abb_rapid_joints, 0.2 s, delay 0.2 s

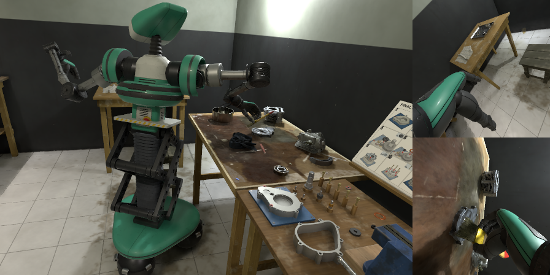R joints 19 100 -41 133 21 -88 63, 356 -504 87, -26 -69 -67, 94 -35 0, 37, tips 14 20 124, 20 71 125, 4 72 126, -13 66 122, -28 68 109. L joints -9 52 81 90 69 -108 -40, 242 677 227, 0 0 -100, -100 0 0, 96, tips 15 12 123, 21 -106 124, 4 -106 125, -13 -107 122, -28 -104 102. Torso joints 200. Base. Camera -1135 -585 581, 89 22 -39, 27 -96 6
T_ROB_R: MoveAbsJ [19.5,99.7,-40.9,132.8,21.1,-87.6,62.8], vmax, fine, tool0;
T_ROB_R: g_MoveTo 36.7;
T_ROB_R: Set_thumb [13.8,20.0,124.4];
T_ROB_R: Set_index [20.4,71.3,125.3];
T_ROB_R: Set_middle [3.8,72.1,125.5];
T_ROB_R: Set_ring [-12.5,66.3,122.1];
T_ROB_R: Set_little [-27.7,67.5,109.3];
T_ROB_L: MoveAbsJ [-8.6,51.8,81.4,90.1,68.7,-108.2,-39.9], vmax, fine, tool0;
T_ROB_L: g_MoveTo 96.0;
T_ROB_L: Set_thumb [15.0,12.0,123.1];
T_ROB_L: Set_index [21.1,-105.7,124.2];
T_ROB_L: Set_middle [4.0,-106.2,125.3];
T_ROB_L: Set_ring [-12.6,-106.9,121.5];
T_ROB_L: Set_little [-28.1,-104.4,102.2];
Set_torso [200.3];
Set_base [0.0,0.0,0.0];

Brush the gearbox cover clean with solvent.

T_ROB_R: MoveAbsJ [16.3,100.2,-45.0,128.5,16.5,-81.7,67.1], vmax, fine, tool0;
T_ROB_R: g_MoveTo 22.2;
T_ROB_R: Set_thumb [16.7,58.9,110.4];
T_ROB_R: Set_index [20.1,48.3,118.3];
T_ROB_R: Set_middle [4.1,57.5,119.9];
T_ROB_R: Set_ring [-12.0,63.4,121.7];
T_ROB_R: Set_little [-27.6,67.4,109.3];
T_ROB_L: MoveAbsJ [-8.6,51.8,81.5,90.0,68.7,-108.2,-40.0], vmax, fine, tool0;
Set_base [0.2,0.0,0.0];
